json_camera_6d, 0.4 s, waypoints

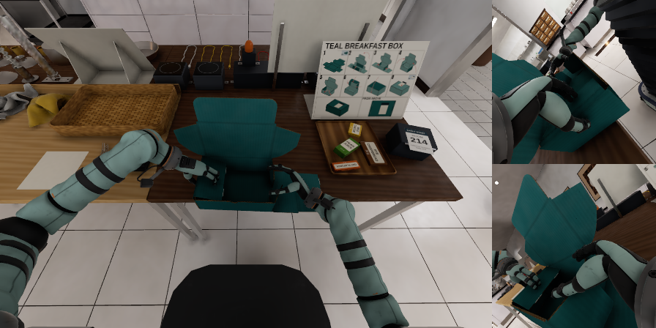R 78 50 552, -100 3 3, -1 -87 50, 69, tips 15 -1 106, 18 80 106, 5 82 105. L -128 56 563, 15 56 82, -99 8 12, 48, tips 12 -9 104, 18 -70 105, 4 -70 105. Base. Head 0 47. Camera 1350, 0 -57 -82
{"right": {"position": [0.078, 0.050, 0.552], "rotation": [-0.042, -0.494, -0.868, -0.010, -0.869, 0.495], "gripper": 0.069, "thumb": [0.015, -0.001, 0.106], "index": [0.018, 0.080, 0.106], "middle": [0.005, 0.082, 0.105]}, "left": {"position": [-0.128, 0.056, 0.563], "rotation": [-0.004, 0.825, -0.564, -0.989, 0.081, 0.124], "gripper": 0.048, "thumb": [0.012, -0.009, 0.104], "index": [0.018, -0.070, 0.105], "middle": [0.004, -0.070, 0.105]}, "base": [0.000, 0.000, 0.000], "head": [0.000, 0.827]}

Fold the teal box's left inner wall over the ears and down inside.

{"right": {"position": [0.078, 0.050, 0.553], "rotation": [-0.039, -0.496, -0.868, -0.011, -0.868, 0.497], "gripper": 0.072, "thumb": [0.012, -0.003, 0.105], "index": [0.018, 0.082, 0.106], "middle": [0.004, 0.083, 0.105]}, "left": {"position": [-0.127, 0.058, 0.567], "rotation": [-0.011, 0.824, -0.567, -1.000, -0.007, 0.009], "gripper": 0.047, "thumb": [0.013, -0.010, 0.104], "index": [0.018, -0.069, 0.105], "middle": [0.003, -0.069, 0.105]}, "base": [0.000, 0.000, 0.000], "head": [0.000, 0.827]}
